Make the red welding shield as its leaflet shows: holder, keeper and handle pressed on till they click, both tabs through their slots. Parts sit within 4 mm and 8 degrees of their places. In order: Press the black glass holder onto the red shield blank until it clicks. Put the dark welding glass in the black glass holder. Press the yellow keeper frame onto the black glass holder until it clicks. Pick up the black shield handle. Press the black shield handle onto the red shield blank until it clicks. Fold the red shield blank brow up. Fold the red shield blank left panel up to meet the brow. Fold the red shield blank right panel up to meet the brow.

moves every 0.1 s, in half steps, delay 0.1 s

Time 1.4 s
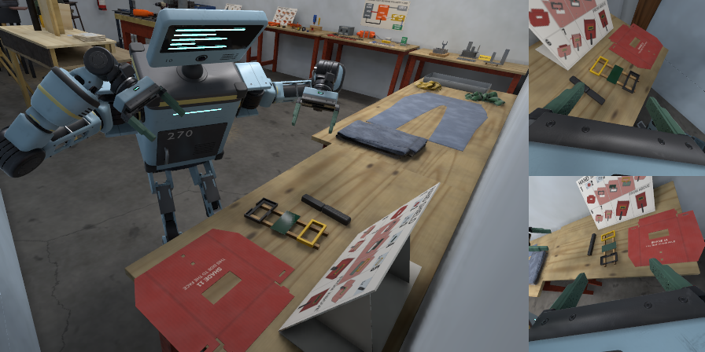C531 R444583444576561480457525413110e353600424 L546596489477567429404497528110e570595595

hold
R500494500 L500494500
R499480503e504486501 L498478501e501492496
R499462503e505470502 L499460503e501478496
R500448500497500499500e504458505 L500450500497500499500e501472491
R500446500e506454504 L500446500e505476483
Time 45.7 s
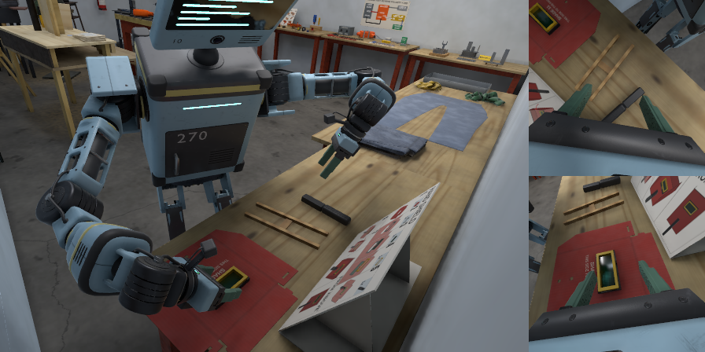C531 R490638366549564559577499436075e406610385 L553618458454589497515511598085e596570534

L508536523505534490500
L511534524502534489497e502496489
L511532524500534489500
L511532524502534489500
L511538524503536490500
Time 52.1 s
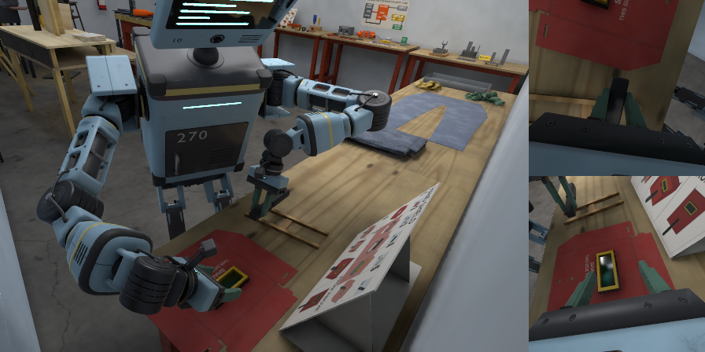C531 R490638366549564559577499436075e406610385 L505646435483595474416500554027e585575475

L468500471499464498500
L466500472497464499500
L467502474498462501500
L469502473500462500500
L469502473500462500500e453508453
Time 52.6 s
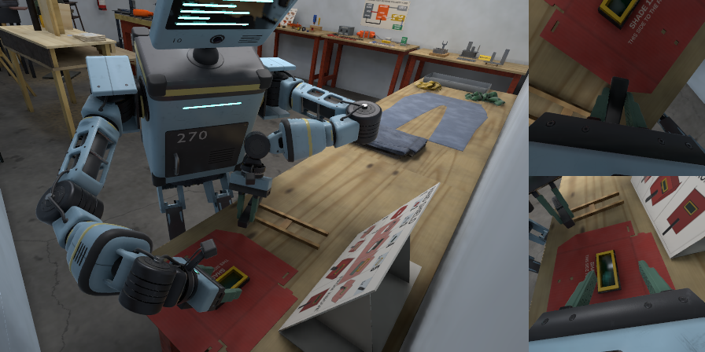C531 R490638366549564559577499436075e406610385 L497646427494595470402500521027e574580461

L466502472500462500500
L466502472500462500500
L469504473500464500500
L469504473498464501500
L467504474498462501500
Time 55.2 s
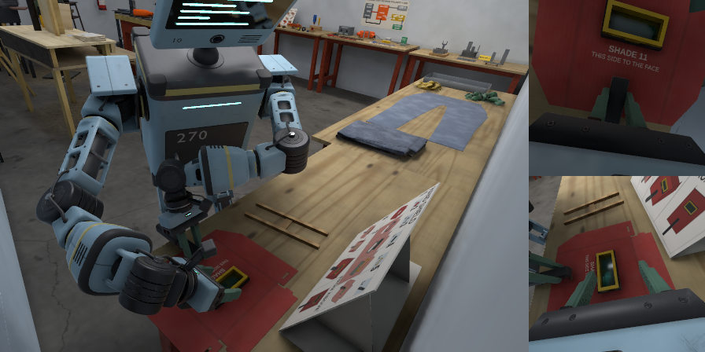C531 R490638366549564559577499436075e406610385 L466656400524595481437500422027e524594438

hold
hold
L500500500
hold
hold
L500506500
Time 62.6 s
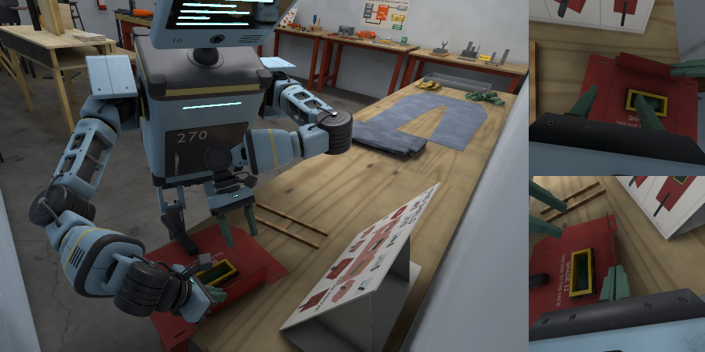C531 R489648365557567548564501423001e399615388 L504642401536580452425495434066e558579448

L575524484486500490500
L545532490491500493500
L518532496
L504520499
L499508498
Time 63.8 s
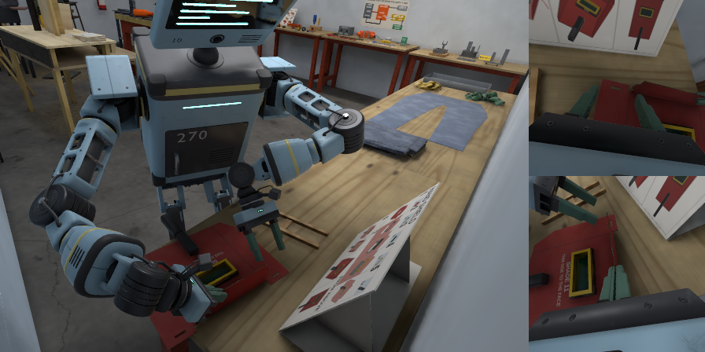C531 R489648365557567548564500424001e399615388 L518649398541573445424494435066e563582452

L498538505501500502500
L498540505
L499534503
L497524497e490512495
L491514493e488504491
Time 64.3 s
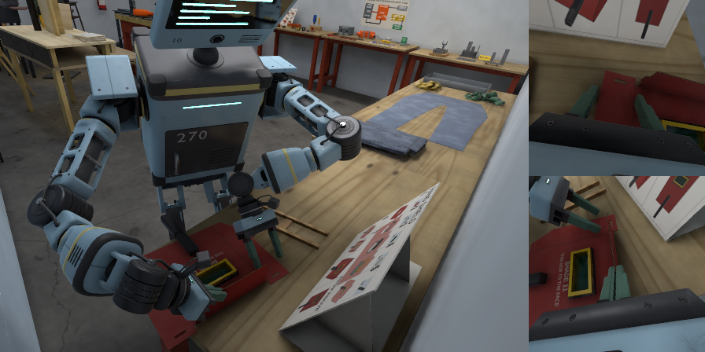C531 R489648365558567547565497424001e398615388 L517658399541573446424494435066e561588451

L488504490e487502492
L488504490e492502495
L493502492
L494492494
R503504501 L493478492500502500500
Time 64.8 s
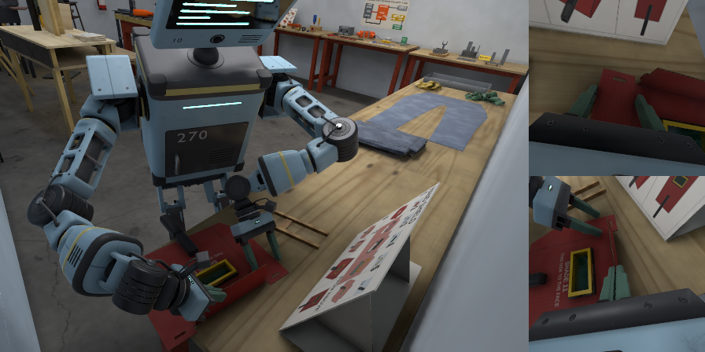C531 R489648364558567547565497424001e398615388 L516659399542573447425496434067e560588450

L490466489
L485462486501502497500
L479460482501502497500
L475464477501502497500
L472468474
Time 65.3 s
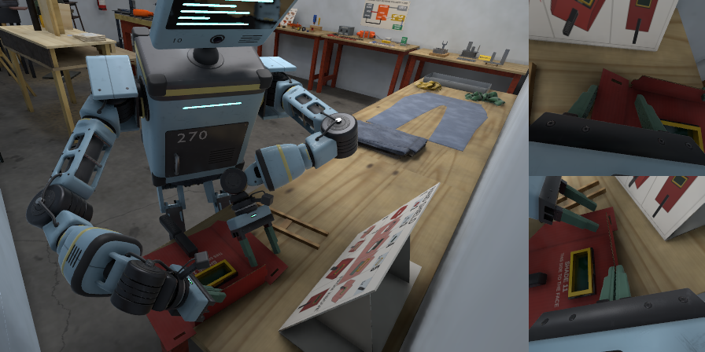C531 R488648364558567546565497424001e397615388 L514650396545573449425500434068e556583447

L472476476499502503465
L481492483
L493504492499500503460
L499508496499500503460e497498499
L499508498501502502468
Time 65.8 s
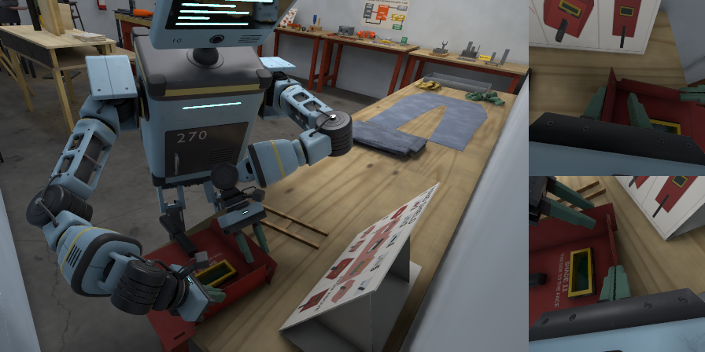C531 R489648364558567546565497424001e397615388 L509647393545573449425500434025e553581445

L500508500500502500500
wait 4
R500500500500500500500
hold
hold
hold
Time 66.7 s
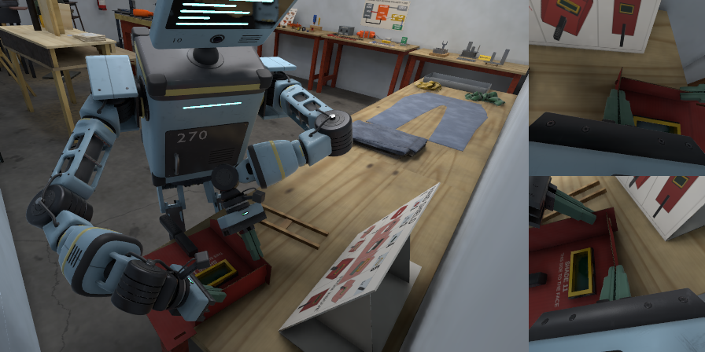C531 R489648364558567546565497424001e397615388 L509647392544573448424499435001e553581445

R502500499500500500526
hold
hold
hold
R497496497
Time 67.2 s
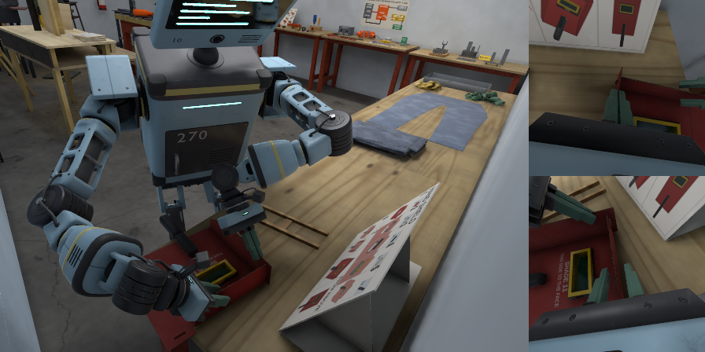C531 R489647364558567546565497424027e398615388 L509647392544573448424499435001e553581445

R490484491
R481468483500504500503
R473456478501514502500
R468458475501524504507
R472472480501530504500
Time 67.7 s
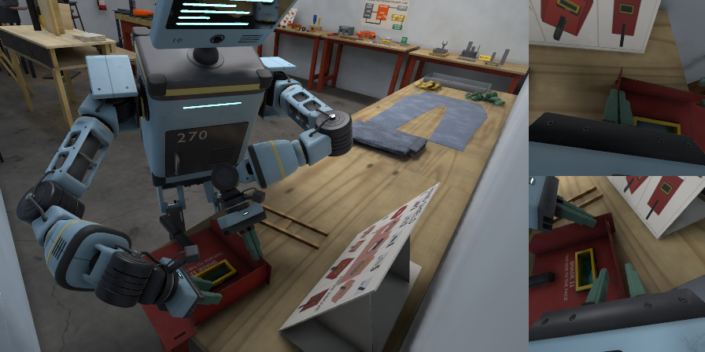C531 R483639360561568541557498418035e391612387 L509647392544573448424499435001e553581445

R478486487504534505505
R482492492504536505500
R482496492502538506505
R483500493502538506500
R483500493504536505505
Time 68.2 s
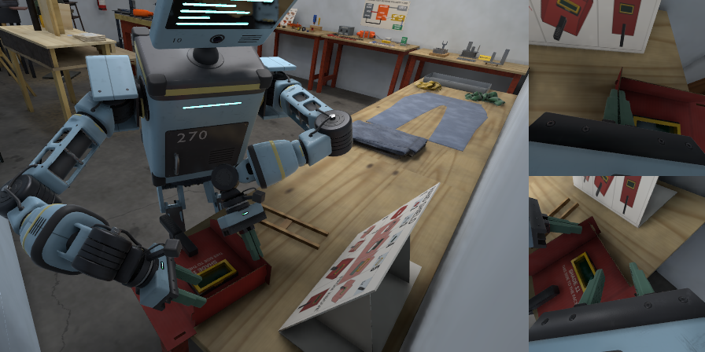C531 R478637357569570520526502403045e378611390 L509647392544573448424499435001e553581445

R483502493504536505500
R485502495502538506504
R485504495502536506500
R483504495503536503505
R483506493504538505500
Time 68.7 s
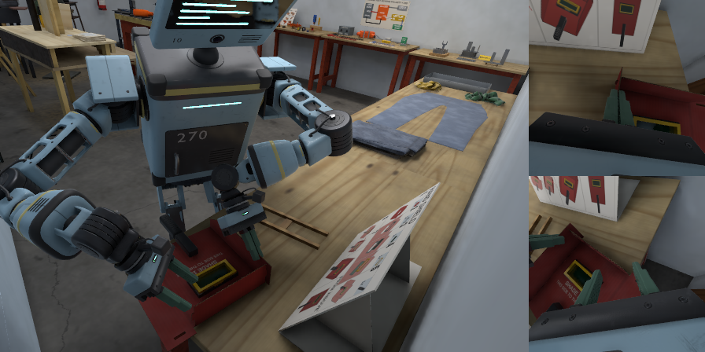C531 R473637356569573498491506401059e368609393 L509647392544573448424499435001e553581445

R483508493502538506503
R483510495502536506500
R483512495504536505503
R483514493504536505500
R483520495502538506500
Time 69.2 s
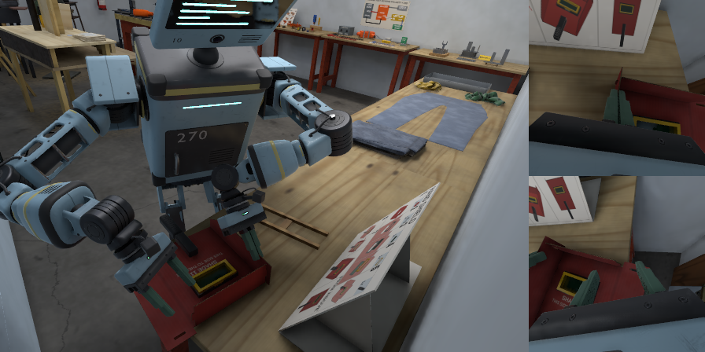C531 R468640355560576477457507410065e364609395 L509647392544573448424499435001e553581445

R485526495502538506500
R485530495502536506500
R488532496502536506500
R488532496504532505500
R490524497503524503500
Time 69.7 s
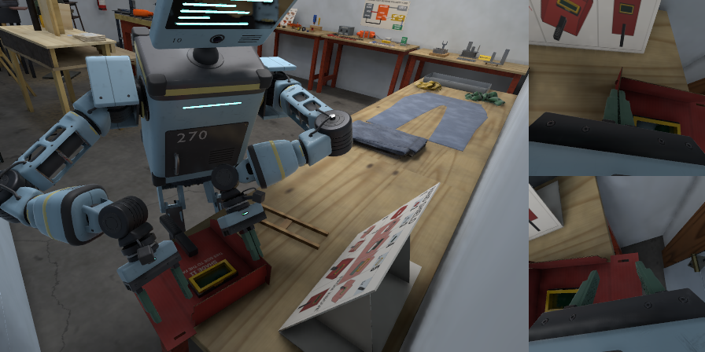C531 R465648353546580461429507430065e366614397 L509647392544573448424499435001e553581445

R493516498501516502500
hold
hold
hold
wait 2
R498518494501500502500
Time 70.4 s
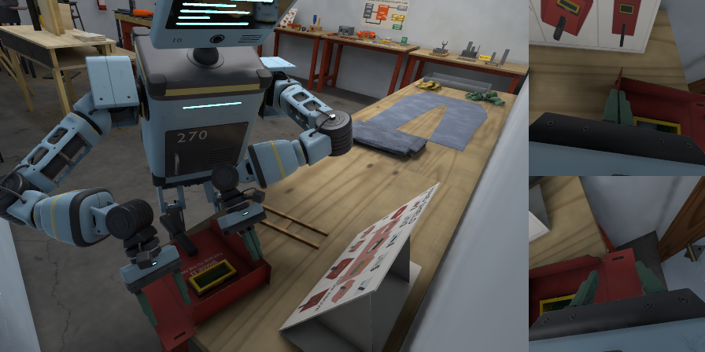C531 R464650353543580459425506435065e367616397 L509647392544573448424499435001e553581445

R495534491
R493540492501500502500e498504505
R497536497
R506522504
R513510512
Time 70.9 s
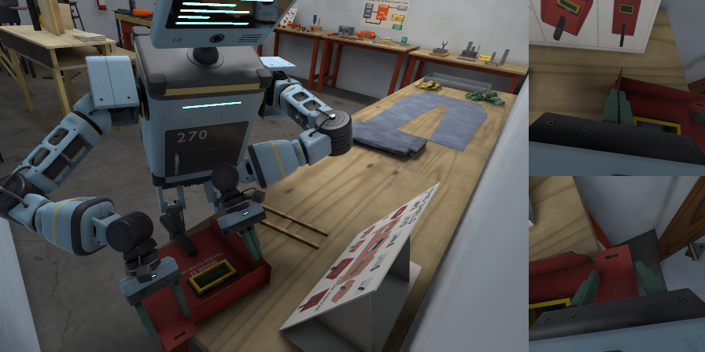C531 R463658352542581459424506435065e367618398 L509647392544573448424499435001e553581446

R512504509
R509502507
R507492508
R507480508499500503500
R512470509
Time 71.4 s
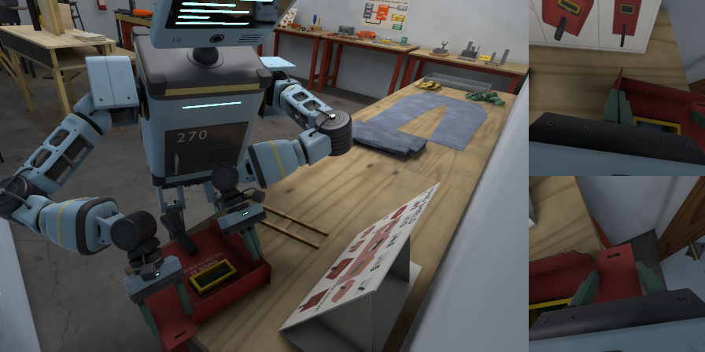C531 R464657353540581457424504435066e368618398 L509647393545573449424500434001e553581445

R515466512499498503500
R519466517497498503500
R525466521497498503500
R530470525
R534480530
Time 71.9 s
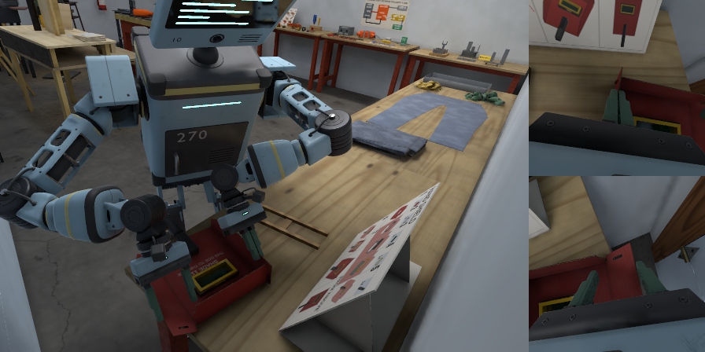C531 R468647356537581454424498435066e373617395 L509647393545573449425500434001e553581445

R537494533
R537506533
R531512527
R524506519
R518502515
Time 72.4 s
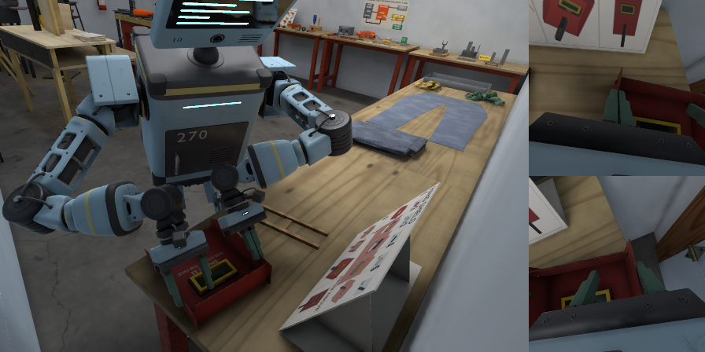C531 R476647363537581456424499435065e380620394 L509647393545573449425500434001e553581445

R515500512
hold
R503502503
hold
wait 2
R491498493 L499504496499500503532
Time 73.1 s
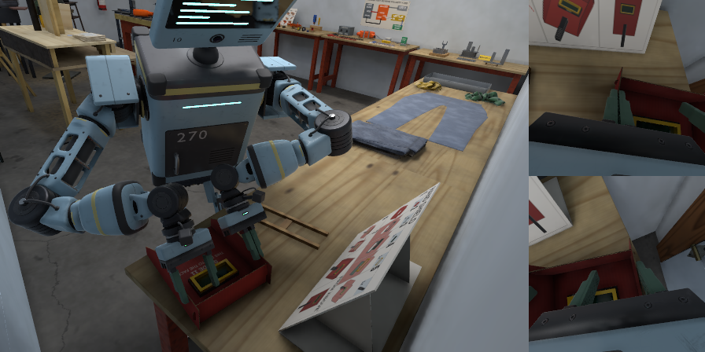C531 R477647364538581456424499435065e382620394 L509647393545573449425500434001e553581445

R483490487
R478462491500500500503e481474490 L499500498
R480432503500500500514e487466481 L499496503
R469416503e481460483 L499484504
R456410497500500500514 L498468507500500500507
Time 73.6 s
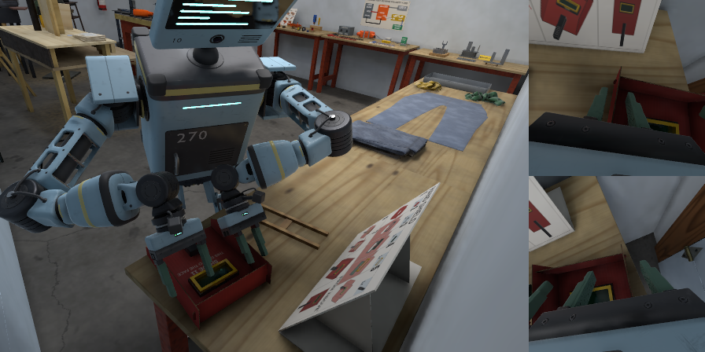C531 R471634364538581456424500435079e377614391 L509646393544573448425499434033e553581446

R449414489 L496446512
R449424489500500500506 L495430521502500499525
R459440491 L503422533
R471456496 L514420544499500498534e523446517
R486478497 L517426547e525428521
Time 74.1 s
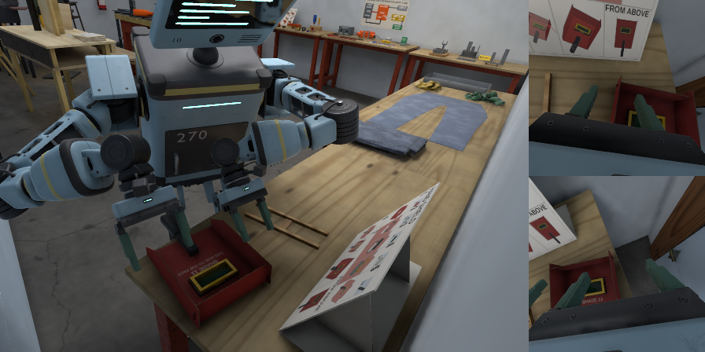C531 R459615362538581456424500435098e369603390 L509627400544573448424500435079e557570448

L516434543500500500520e519426523
L513448536e510430522
L511462524e502440518
L507482512e501470510
Le499492503
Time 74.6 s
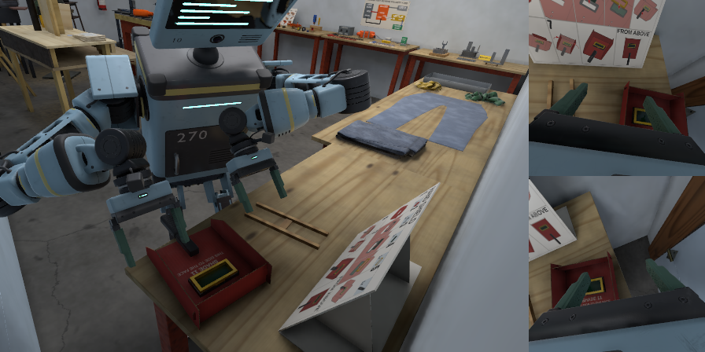C531 R459615361538581456424500435098e368603390 L512615408544573448424499435099e560554453

hold
hold
hold
hold
R500500500
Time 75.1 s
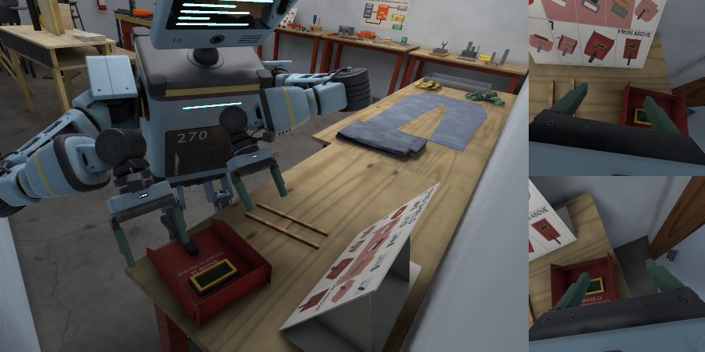C531 R459614361538581456424500435098e369603390 L512615408544573448424499435099e560554453

hold
hold
hold
hold
hold
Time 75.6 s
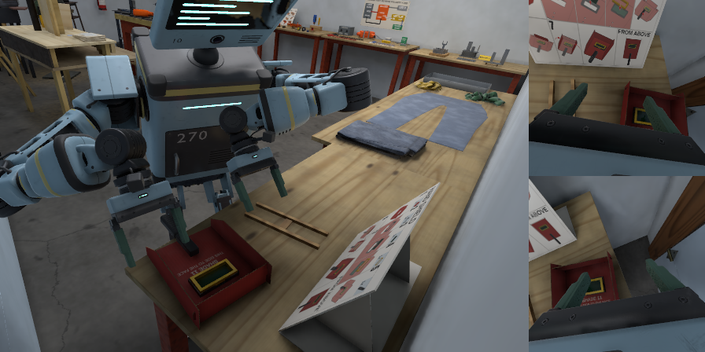C531 R459614361538581456424500435098e369603390 L512615408544573448424499435099e560554453

done
